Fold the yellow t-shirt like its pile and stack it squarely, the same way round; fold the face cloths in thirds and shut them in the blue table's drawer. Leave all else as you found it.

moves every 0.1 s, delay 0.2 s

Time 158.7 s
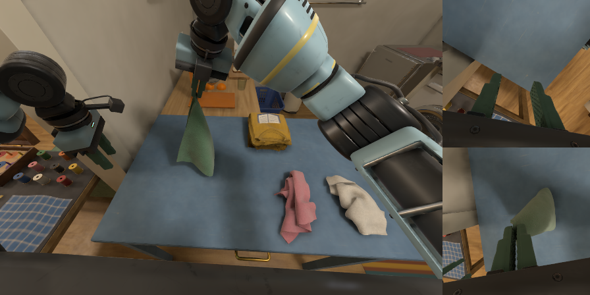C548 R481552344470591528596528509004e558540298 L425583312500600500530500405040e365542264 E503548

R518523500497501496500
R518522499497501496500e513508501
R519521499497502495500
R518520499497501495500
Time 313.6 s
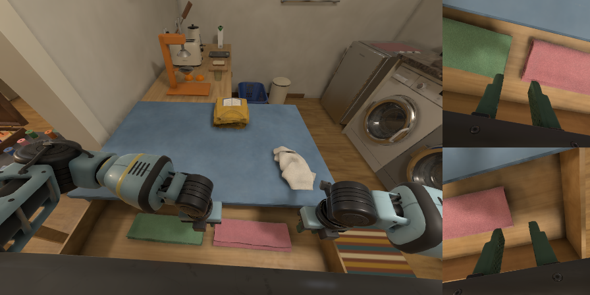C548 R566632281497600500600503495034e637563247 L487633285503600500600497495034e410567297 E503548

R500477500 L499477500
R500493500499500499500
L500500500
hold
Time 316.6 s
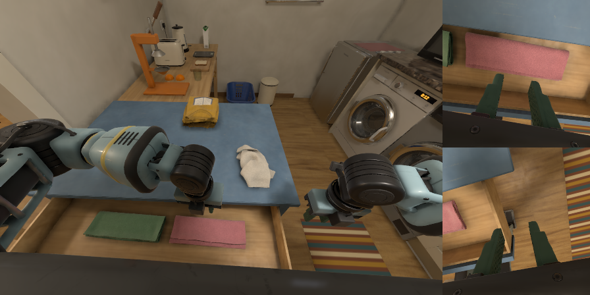C548 R564614285499600500600501493034e635558252 L488615293501600501599499485034e410556300 E503548

R490485522500503502500 L508482537502517498500e505485503
R490485522500503502500 L508482537501517498500
R490485522501504502500 L508483537502517498500
R489488523501504502500 L509489537502517499500
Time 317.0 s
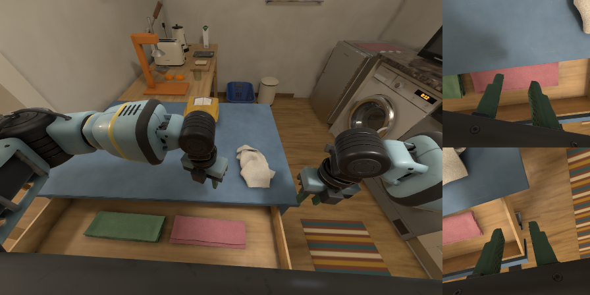C548 R560607295496600500599504488034e631557260 L491608309504600503591497459034e412550301 E503548

R490492524501503502500 L511495537503517499500
R490494525500503502500 L512498536503517499500
R490493525500503502500 L512498536503517499500
R490493524501503502500e489495513 L512498536504517498500e518496504
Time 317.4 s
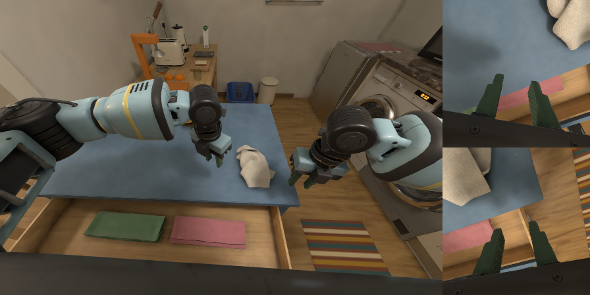C548 R555602305494600501598506483034e626556267 L495603326507600503578497437034e417547302 E503548

R490493524501504502500 L511498536504517498500
R490493525501504503500 L511498536503517499500
R491494523501503503500 L511499534503516499500
R495496514 L507500521502510499500
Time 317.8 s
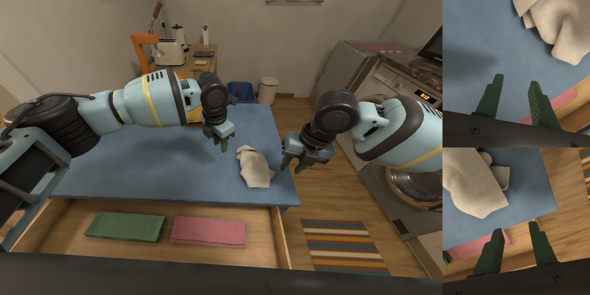C548 R551599316491600502597509478034e621555273 L500602342511599505559498419034e425547304 E503548

L503500506
L500500499501500500500
L500500499
hold
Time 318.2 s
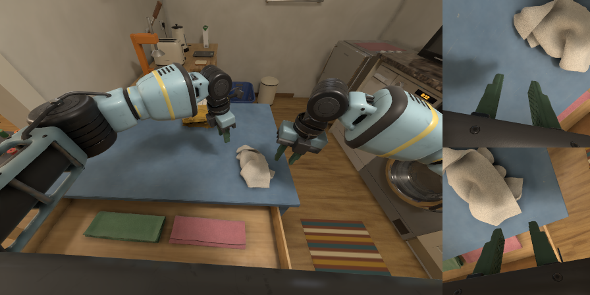C548 R548597323488599503596512475034e617554276 L503602351512599505545499411034e432547304 E503548

hold
R501500501 L501500500
L501500500
hold
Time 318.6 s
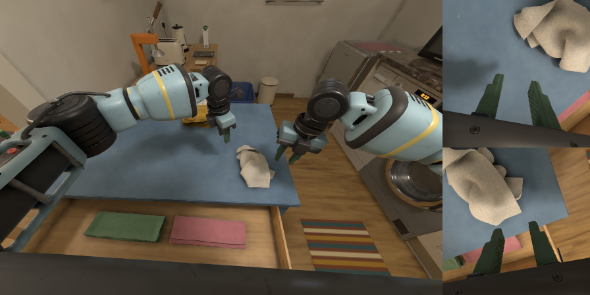C548 R548597323488599503596512475034e617554276 L503602351512599506546500411034e432547305 E503548

hold
R499506500 L502503501502507501500
R498511499 L504506501505513501500
R497512499500499500500 L505508501506515502500
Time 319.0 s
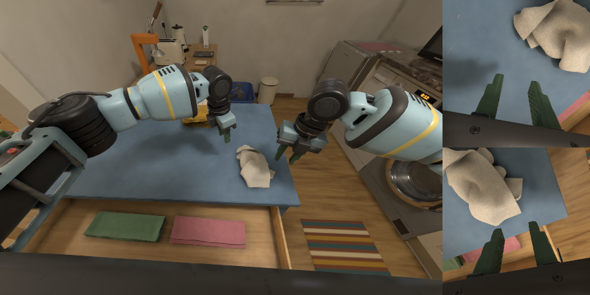C548 R548597323488599503596512475034e618554276 L503602351512599507544500410034e432547305 E503548

R497511499 L504508501505516502500
R497512499500499500500 L504508501505516502500e501500500
R497512499 L504508501506516502500e500499500
R497512499500499500500 L505506501506516501500
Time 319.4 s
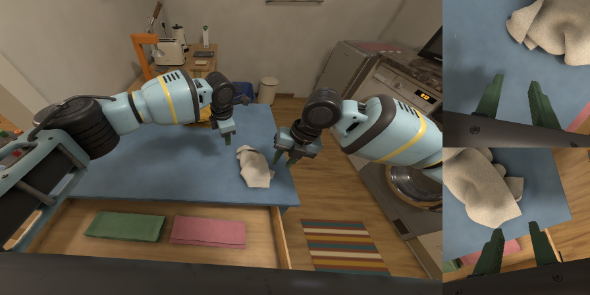C548 R547602322488599503596512476034e617557276 L506606351512599511522509403034e433548305 E503548

R497512499500498500500 L504507501505516501500
R497512499 L504508501505515502500
R498512499 L505508501506515502500
R498512499500499500500 L505507501506516502500
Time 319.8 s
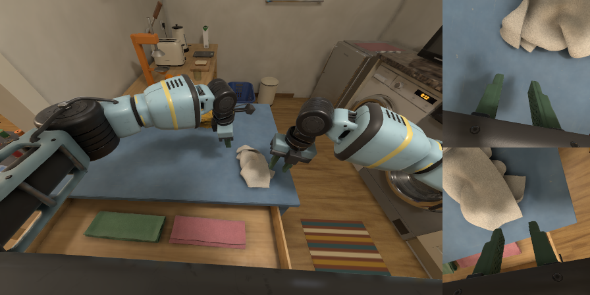C548 R546608322488599503597512478034e616559276 L507609352513598517497517402034e433549305 E503548

R497512499 L504507501505516502500
R497512499500499500500 L505507501505515501500
R497512499 L505508500505515501500
R497511499500499500500 L504507501506516502500
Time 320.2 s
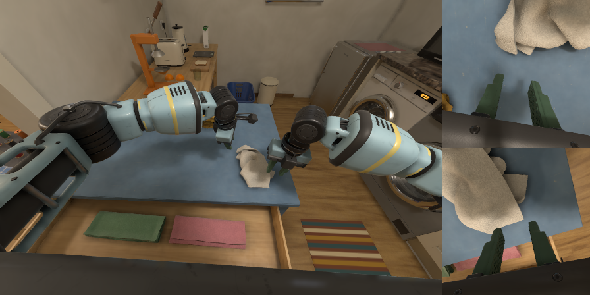C548 R545613322488599502597512479034e615562276 L510612352515596521473525407034e433551304 E503548

R497512499 L504507501506516502500e499500500
R497512499500499500500 L505507501506515501500e499500500
R498511499 L505507501505514501500e499502500
R499506499500499500500 L503504500503509501500
